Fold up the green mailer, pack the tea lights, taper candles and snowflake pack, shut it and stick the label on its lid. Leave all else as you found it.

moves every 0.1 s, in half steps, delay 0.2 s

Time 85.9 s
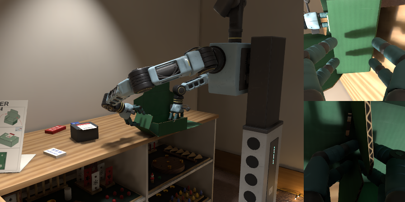C510 R538613653492599492437489423000t518500627i519515630m481507627r481491626e612532677 L482591606564553555460585466049t519533631i519467631m481467631r481532631e490529521

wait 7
L502510501502500497500
L502522501503500495500e509526515
L503532502504500493500e513538520
L506538502504500493500e516542523
L510536507506500494500e516540523
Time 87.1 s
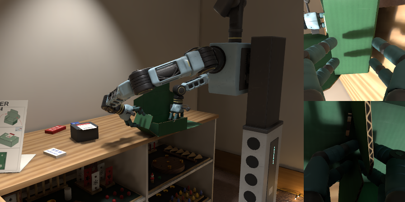C510 R538613653492599492437489423000t518500627i519515630m481507627r481491626e611532677 L482593606565551556461586467049t519533631i519467631m481467631r481533631e491531522

L516530513e513532520
L522522517
L529514521499500502500
L532506524495500504500
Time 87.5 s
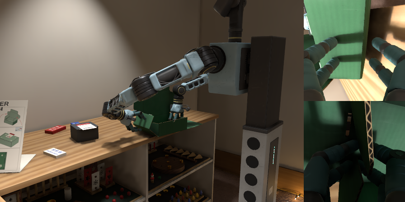C510 R538613653492599492437489423000t518500627i519515630m481507627r481491626e611532676 L484599608567547557464588470049t519533631i519467631m481467631r481533631e493538526

L533500526493500507500
L533494526490500512500
L535490528486500517500
L535488528483500522500
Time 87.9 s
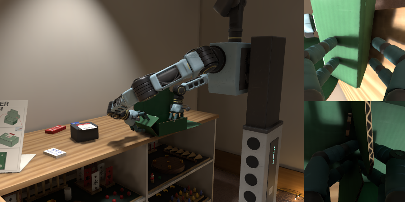C510 R538613653492599492437489423000t518500627i519515630m481507627r481491626e611532676 L489600612566551556462586467050t519533631i519467631m481467631r481533631e494539526

L535488528479500525500
L534492525476500530500
L534498525475500531500e483460525
L528502523472500535500
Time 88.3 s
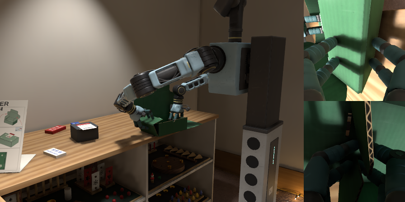C510 R538613653492599492437489423000t518500627i519515630m481507627r481491626e611532676 L495599617558565549451576458050t519533631i519467631m481467631r481533631e492535525

L525506521470500535500
L521512516467500538500
L519516515466500540500t500499500
L515520510466500540500
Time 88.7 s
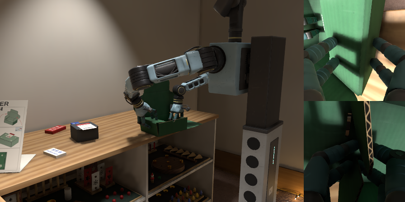C510 R538613653492599492437489423000t518500627i519515630m481507627r481491626e611532676 L499600620543583536437556446051t519534631i519467631m481467631r481534631e489527529

L512524510466500540500
L512528508466500540500t500498501r500498501
L507528507467500538500
L507526504472500535500e519488573
